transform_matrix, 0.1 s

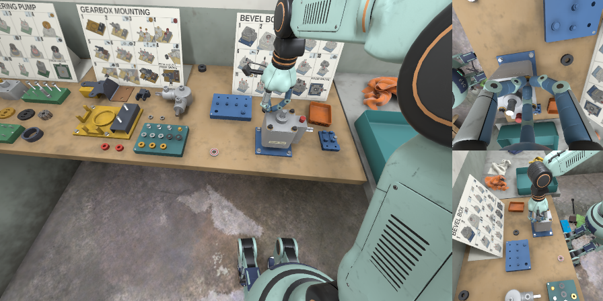R 476 64 144, 0 0 -100, 72 -70 0, 7, tips 0 -11 146, 10 6 146, -10 5 146. Camera 48 210 560, 53 0 -85, 0 -100 0
matrix: 0.698 0.716 -0.001 0.476 0.716 -0.698 0.004 0.064 0.002 -0.003 -1.000 0.144; gripper: 0.007; thumb: 0.000 -0.011 0.146; index: 0.010 0.006 0.146; middle: -0.010 0.005 0.146

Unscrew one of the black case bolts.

matrix: 0.246 0.969 -0.003 0.476 0.969 -0.246 0.003 0.064 0.002 -0.003 -1.000 0.145; gripper: 0.000; thumb: 0.000 -0.001 0.141; index: -0.005 -0.003 0.137; middle: 0.006 -0.003 0.136
